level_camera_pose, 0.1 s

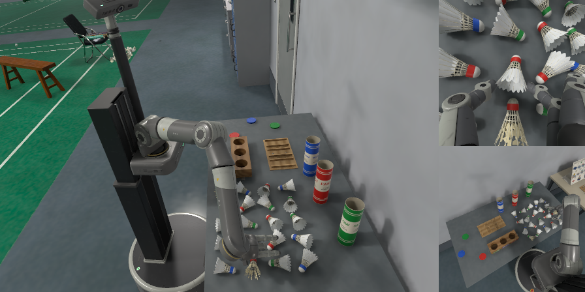R 28 1092 736, 21 84 50, 98 -21 -5, 56, tips 0 -43 176, 30 113 167, 0 36 178, -30 111 168. Base. Camera 1133, -6 59 80, 100 9 0
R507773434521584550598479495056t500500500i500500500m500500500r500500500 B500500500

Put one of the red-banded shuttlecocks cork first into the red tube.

R507766434520585548598479496041t500504499i500502499m500494499r500495503
